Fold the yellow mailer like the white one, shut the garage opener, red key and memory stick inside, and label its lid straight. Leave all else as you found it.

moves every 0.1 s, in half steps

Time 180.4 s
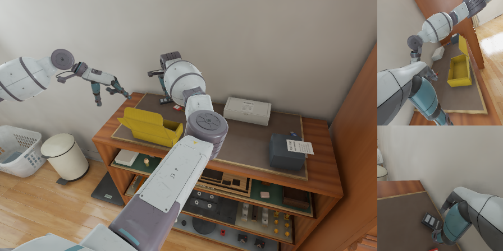C542 R457661493499600501469499595036t521519653i521597655m509554593e503612359 L403642451514599501402514487086t521514652i522370653m509446593e281612385

R491574530499502498500
R497562516
R501538504500502500500
R502518499
hold
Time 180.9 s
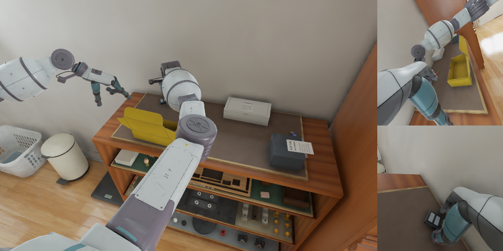C542 R456672496499600501470499595036t521519653i521597654m509554593e496618361 L403642451514599501402514487086t521514652i522370653m509446593e281612385

R500504500
hold
hold
Rt500504500i500497500
Rt500505500i500495500
R500502500
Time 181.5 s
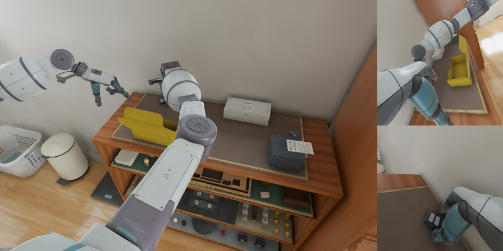C542 R456672496499600501470499595032t521522653i521596655m509554593e496618361 L403642451514599501402514487086t521514652i522370653m509446593e281612385

Rt500504500
Rt500503500i501495500
Rt500503500
Rt500503500i501495500
Rt500503500i500495500
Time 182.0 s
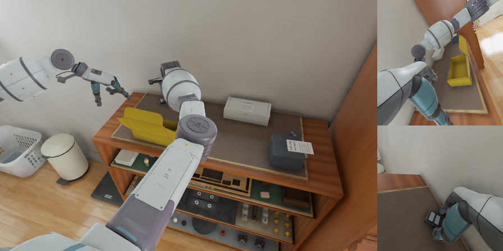C542 R456672496499600501470499595027t521526653i522593655m509554593e496618361 L403642451514599501402514487086t521514652i522370653m509446593e281612385

Rt500503500i500495500
Rt500503500i500494500
R501502497t500503500i501494500
Rt500503500i501493499
Rt500503500i500497499
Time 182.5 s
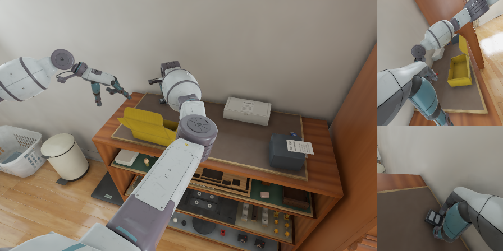C542 R456672496499600501470499595022t521529653i522589655m509554593e496618361 L403642451514599501402514487086t521514652i522370653m509446593e281612385

Rt500501500i500495499m500500499
Rt500505499i501492499m500500497
Rt501509498i502488498m500499496
Ri502488498m500500496
Rt501509498m500500496
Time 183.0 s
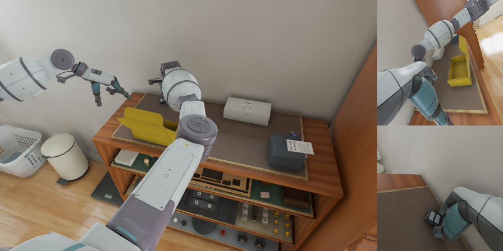C542 R456672496499600501470499595020t522531653i522588655m509554589e496618361 L403642451514599501402514487086t521514652i522370653m509446593e281612385

Rm500500496
Ri501488498m500500496
Rm500500496
R500498500
R500492500m500500496
